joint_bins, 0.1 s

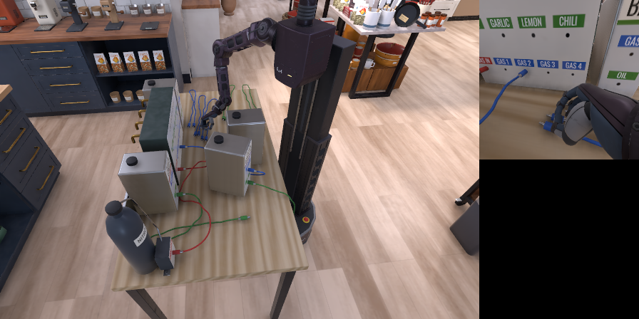R joints 30 65 -108 89 -61 -47 -158, 347 -323 911, 42 50 -76, 78 -62 3, 0, tips 15 34 89, 18 43 91, 5 36 60, -8 33 53, -18 33 49. Torso joints 911. Base. Camera 861 696 1830, -41 -57 -71, -81 59 0

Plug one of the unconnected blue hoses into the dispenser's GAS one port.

125 127 127 121 124 129 134 19 128 126 128 128 130 128 128 128 128 128 128 128 128 128 128 128 128 128 128
